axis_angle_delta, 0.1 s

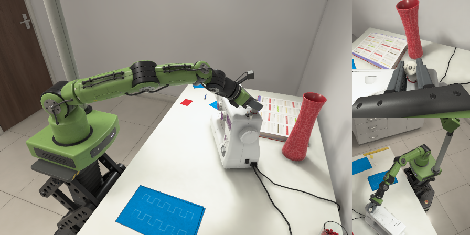R 681 331 309, 71 45 -55, 54 -84 0, 24. Camera 656 -521 788, -29 77 -56, 94 35 0

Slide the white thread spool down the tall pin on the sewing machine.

position: 0.1 0.0 -0.1; rotation: -0.47 0.83 -0.30 0.1; gripper: 5.0
